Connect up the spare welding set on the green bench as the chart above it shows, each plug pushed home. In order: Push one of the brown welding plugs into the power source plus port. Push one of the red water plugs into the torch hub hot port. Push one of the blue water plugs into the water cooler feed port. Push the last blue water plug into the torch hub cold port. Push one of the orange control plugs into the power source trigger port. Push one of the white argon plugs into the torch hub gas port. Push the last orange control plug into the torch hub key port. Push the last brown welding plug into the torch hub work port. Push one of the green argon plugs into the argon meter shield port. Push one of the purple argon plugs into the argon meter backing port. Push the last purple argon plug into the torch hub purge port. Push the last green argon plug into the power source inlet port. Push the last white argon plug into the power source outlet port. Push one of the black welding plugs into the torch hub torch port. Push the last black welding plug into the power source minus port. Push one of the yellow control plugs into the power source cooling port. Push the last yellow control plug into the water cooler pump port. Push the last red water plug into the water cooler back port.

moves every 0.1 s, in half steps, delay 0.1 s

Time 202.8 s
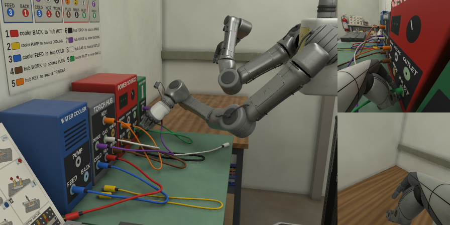C516 R566555710459591488479503598018t515527634i516575636m507547580r489543571e574571639 L469613583439578516522497597004t516464634i517436635m507451568r489454560e564590537

Lt500501500i500500499
Lt500503500i500498500
Lt499508500i499493500m500502503r500501504
L502498498i499491500m500500505r500501506
Lt499504500i499494500m500500506r500501507
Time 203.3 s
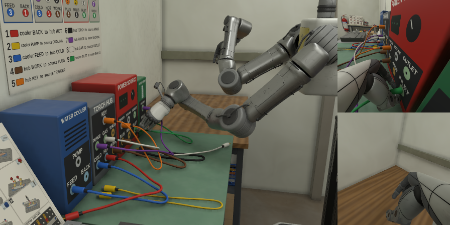C516 R566555710459591488479503598018t515527634i516575636m507547580r489543571e574571639 L469613583439578516522497597011t515469634i517431635m507452570r489455562e564590537

L508490497t500497500i499502500m500500509r500501508
L529468490500504500500t501495500i500504500e501506480
L548450485500510500500i500504500r500501503e508516460
L554460480500522500500t500497499i501504499e516522445
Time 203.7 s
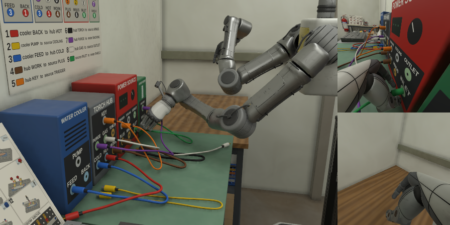C516 R565556710459591488479503598018t515527634i516575636m507547580r489543571e574571639 L473609582440578518524497597010t516468634i516430635m507453579r489456571e565592533

L550480481500532498500t501486496i502514496m500500498r500500498e521526434
L544492482500538498500t500500501i500501501m500500501r500500501e524524428
L542496484500538500500t500495499i501506499m500500499r500500499e524520426
L542498484500538500500t499507502i499494502m500500502r500500501
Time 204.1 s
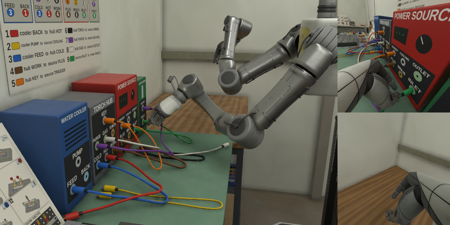C516 R566555710459591488479503598018t515527634i516575636m507547580r489543571e574571639 L484605579447578533549497587001t517462633i517436635m507453579r489457571e570597518

L542498484500538500500
L542498482500538500500
L542498484500538500500
L540498484500538498500e519496422
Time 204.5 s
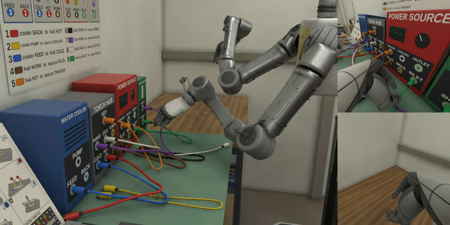C516 R566555710459591488479503598018t515527634i516575636m507547580r489543571e574571639 L492605576456578544568497573007t516466634i517433635m507453581r489457571e576599503

L540500484500538498500e517490423
L540500484500538500500e517486423
L540498486500540500500
L542498486500540500500
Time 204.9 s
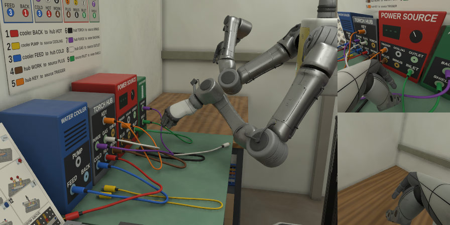C516 R566555710459591488479503598018t515527634i516575636m507547580r489543571e574572639 L502605574472579555587497549007t516466634i517433635m507453581r489456571e580596487

L540498486500538500500
L541498488500538498500
L541498488502538498500
L541496488502538500500
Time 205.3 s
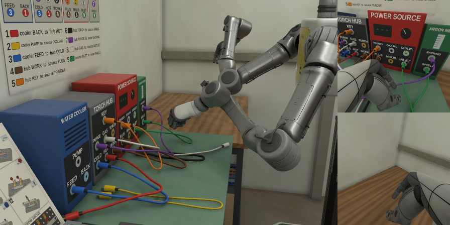C516 R566555710459591488479503598018t515527634i516575636m507547580r489543571e574571639 L510605572486579560596497527007t516466634i517433635m507453581r489456571e583591473

L540498486500538500500e504452433
L538498486500538500500
L539498488500538500500
L539498490500538498500
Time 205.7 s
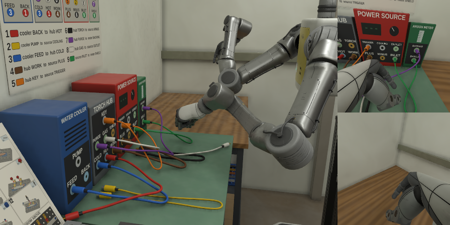C516 R566555710459591488479503598018t515527634i516575636m507547580r489543571e574571639 L519604570502579562600498500007t516466634i517433635m507453581r489456571e585582460

L539498490500540498500
L539498488500540500500
L539498488500538500500
L539498490500538500500
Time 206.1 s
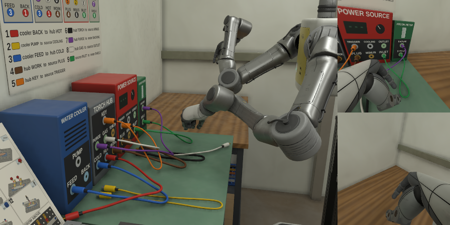C516 R565555710459591488479503598018t515527634i516575636m507547580r489543571e574572639 L528605567519579558596498472007t516466634i517433635m507453581r489456571e583569451

L539498490500538500500
L539498490500538500500
L539500492500538498500
L539504492500538498500
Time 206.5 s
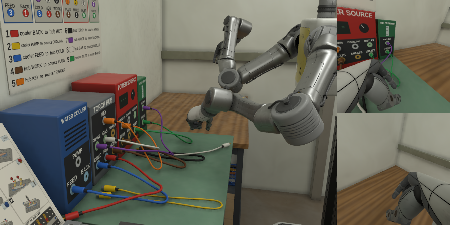C516 R565555710459591489479503598018t515527634i516575636m507547580r489543571e574572639 L537605565534579551585498447007t516466634i517433635m507453581r489456571e579555446

L539512492498538500500
L539522492498538500500
L535528493500536500500
L521518495500522500500
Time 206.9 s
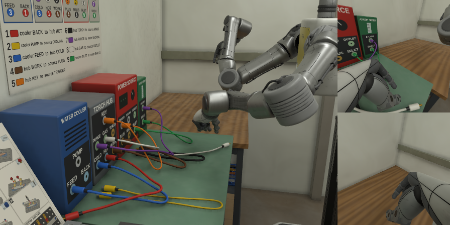C516 R565555710459591489479503598018t515527634i516575636m507547580r489543571e574572639 L546608563546579540567498426007t516466634i517433635m507453581r489456571e573545446

L508506499
hold
hold
hold
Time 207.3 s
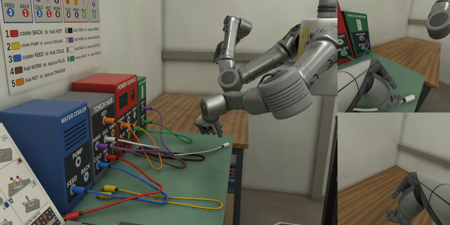C516 R566555710459591489479503598018t515527634i516575636m507547580r489543571e574572639 L547610563549579537562498422007t516466634i517433635m507453581r489456571e572544446

hold
hold
L503498504
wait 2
L507502505
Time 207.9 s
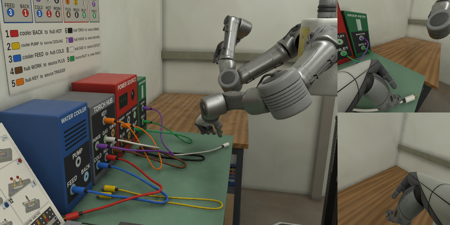C516 R565555710459591488479503598018t515527634i516575636m507547580r489543571e574571639 L547610563549579537562498422007t516466634i517433635m507453581r489456571e571544447

L529520520500496500500
L552540535500490500500
L556552538500490500500
L543552532500492500500
